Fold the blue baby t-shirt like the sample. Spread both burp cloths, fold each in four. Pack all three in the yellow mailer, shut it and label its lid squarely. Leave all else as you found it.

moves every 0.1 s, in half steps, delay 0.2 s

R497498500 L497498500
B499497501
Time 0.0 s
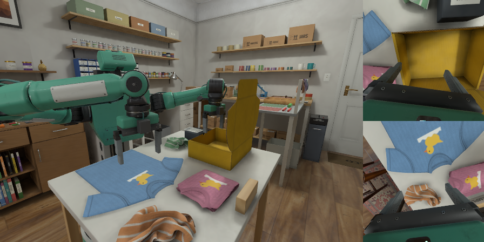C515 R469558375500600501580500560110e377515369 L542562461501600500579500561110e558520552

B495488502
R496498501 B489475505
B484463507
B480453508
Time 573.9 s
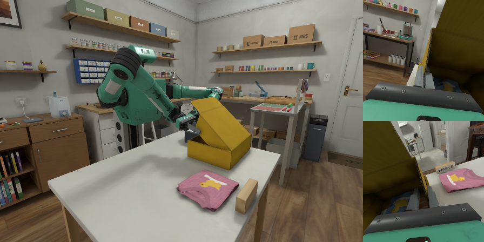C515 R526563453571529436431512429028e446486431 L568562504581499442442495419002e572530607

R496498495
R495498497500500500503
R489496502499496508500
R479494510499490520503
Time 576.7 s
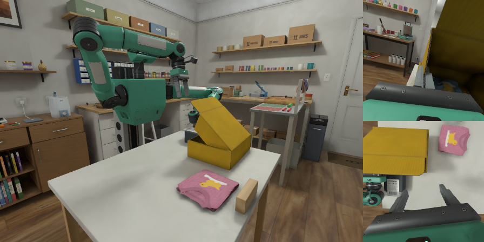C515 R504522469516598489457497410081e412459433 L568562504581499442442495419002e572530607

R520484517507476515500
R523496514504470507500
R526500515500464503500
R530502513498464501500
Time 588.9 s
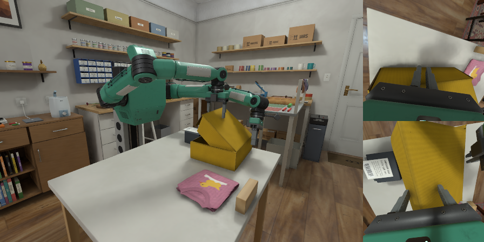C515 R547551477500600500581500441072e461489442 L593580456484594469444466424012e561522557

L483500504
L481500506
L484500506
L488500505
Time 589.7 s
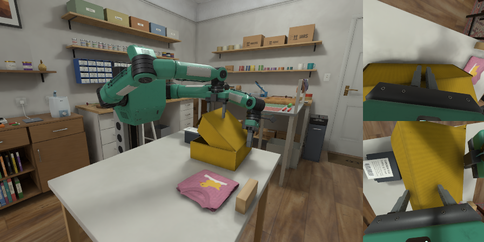C515 R547551477500600500581500441072e461489442 L586582454482594470445465424012e562522558

R496508501495500491500
R494510502492498488500 L490500504
R495512504492498488500 L491500505
R497512503492498488500 L491500505
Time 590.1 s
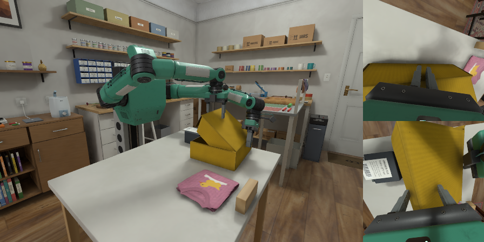C515 R547552478503600498581496441071e460489441 L586582455482594470445465424012e562522558

R497512503491500489497 L491500505
R494512502491500489500 L490500506
R494512502492500488500 L490500506
R494512502492500488500 L490500504
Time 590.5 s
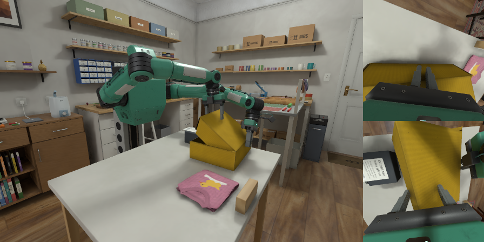C515 R546554479510599492581487442071e458487440 L585582455482594470445465424012e562522559

R497512503492500488500 L491500502
R497512503492500488496 L491500502
R495512504492500488500
R496514501492500488500
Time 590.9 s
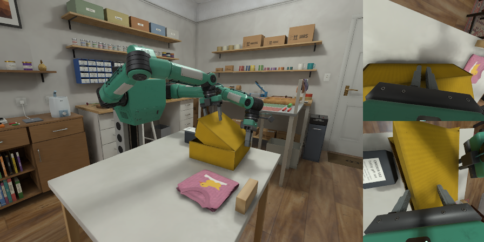C515 R545557479516598488580480443069e457486439 L584582456482594470445465424012e563522560

R496514501494500490500
R496512501492500491500
R496512501492500491500
R497512500493500492500
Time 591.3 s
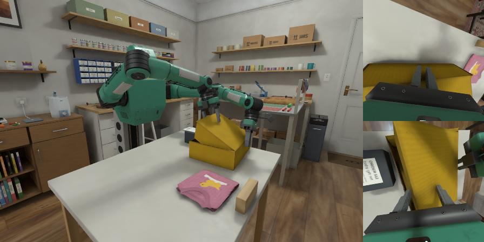C515 R544560480524596484578471445066e456485439 L584582456482594470445465424012e563522560

R500508500495500491500
R500504500
hold
hold
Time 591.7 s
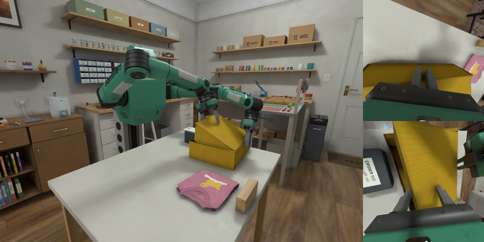C515 R543562481528594480577466446066e455485439 L584582456482594470445465424012e563522560

R499504498496500495500
R497510500493500492500e502496506
R496514501495500491500e502496506
R496514501495500491500e503500503
R496514501495500491500 L493500501
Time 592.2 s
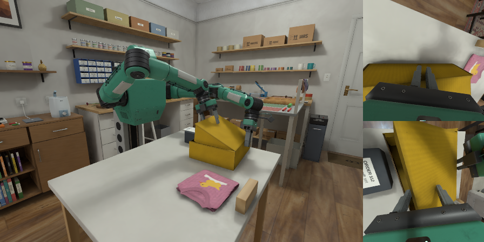C515 R543563481530593479576463446066e455484439 L584582456482594470445465424012e563522560

R496514501493502492500
R496516501493502492497
R497514503495500494508
R497514503496500493500
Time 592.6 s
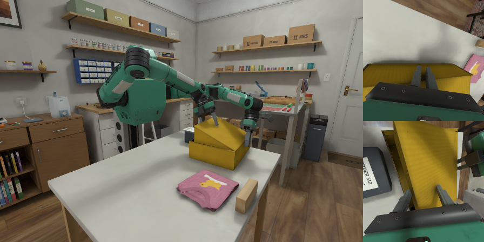C515 R542566481535590475574457448066e456484440 L584582456482594470445465424012e563522560

R497514503498500494490
R497512503496500495497
R494512502496500495507
hold
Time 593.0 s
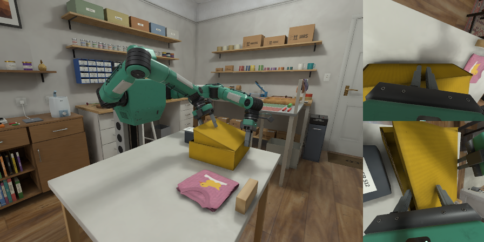C515 R542569482539588472571452449064e456484440 L584582456482594470445465424012e563522560

hold
R500498500500500500497
hold
R500500500500500500490
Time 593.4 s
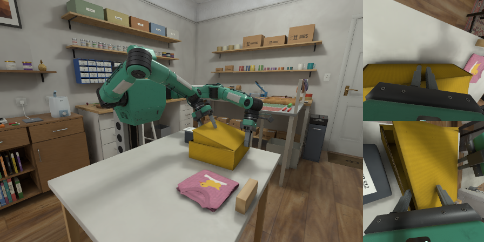C515 R541571482541586470570449450065e457484441 L584582456482594470445465424012e563522560

hold
R497500500500500500508 L498498501
hold
hold
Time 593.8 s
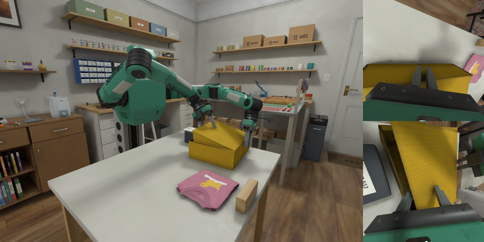C515 R541571482542586470570449450056e457484441 L583582456482594470445465424012e563522560

hold
R502498499500500500500
hold
R500498500504500505500
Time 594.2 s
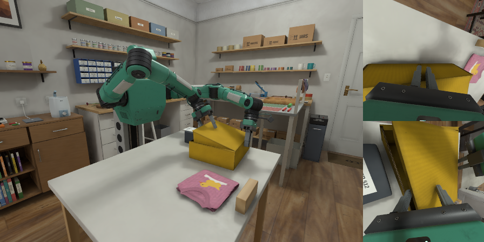C515 R541571482541586470570449450065e457484441 L584582456482594470445465424012e563522560

R498496501509500511500
R498494501512500516500
R498494501513500518503
R497496503513500518500
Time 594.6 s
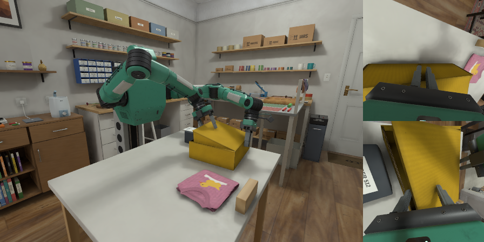C515 R541571482537589473572454448066e457485440 L584582456482594470445465424012e563522560

R494498502513500518506
R494498502512500516500
R493498504510500515505
R490500506510500515500
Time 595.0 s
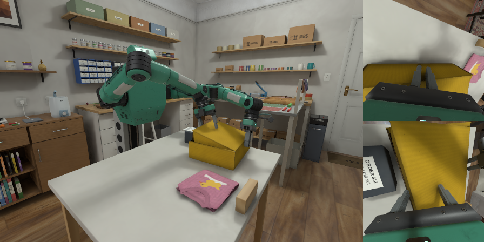C515 R540570483525595482578469445074e457487439 L584582456482594470445465424012e563522560

R491498508512502514506
R489500509512500514500
R491498508510500515500
R491502505509500513500
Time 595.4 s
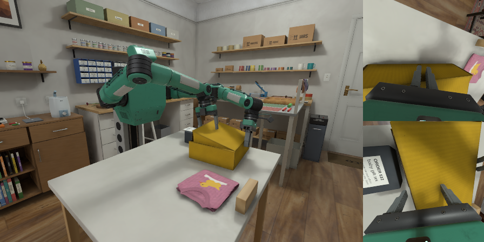C515 R539570483515598489580481443086e458490438 L584582456482594470445465424012e563522560

R493504504507500508500
R493508504505500506500e507508502
R493508504502500506504
R495510504502500506500
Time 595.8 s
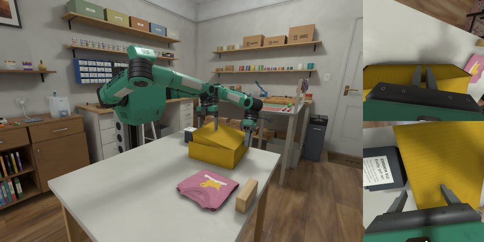C515 R538570484507600495581491442086e459493437 L584582456482594470445465424012e563522560

R497510503504500505500
R497510503504500505500
R496510501
R496510501501500502500
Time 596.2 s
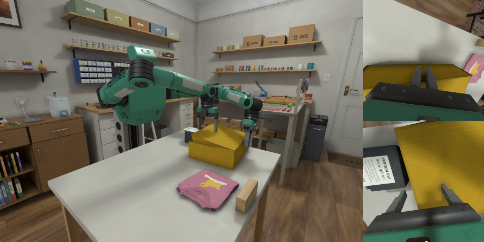C515 R537572485503600497581496442090e460494438 L584582456482594470445465424012e563522560

R497510503501500502500
R497508503503500503500
R498508501
R497506500
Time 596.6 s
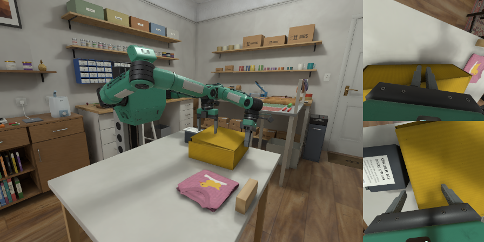C515 R537574485502600499581498442090e460495438 L584582456482594470445465424012e563522560

R497506500501500502500
hold
hold
hold
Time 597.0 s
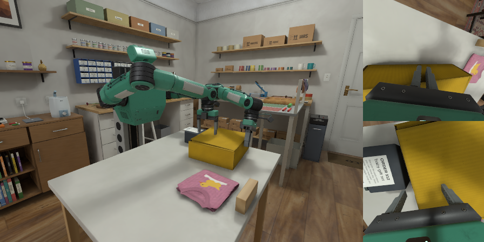C515 R537576485501600500581499442090e460497438 L584582456482594470445465424012e563522560

R498502501
hold
R498504501
R497506500
hold
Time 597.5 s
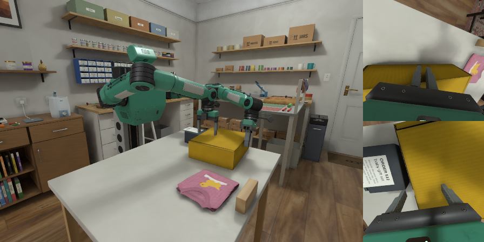C515 R537576485500600500581500442090e461497438 L584582456482594470445465424012e563522560

R497504500
hold
hold
hold
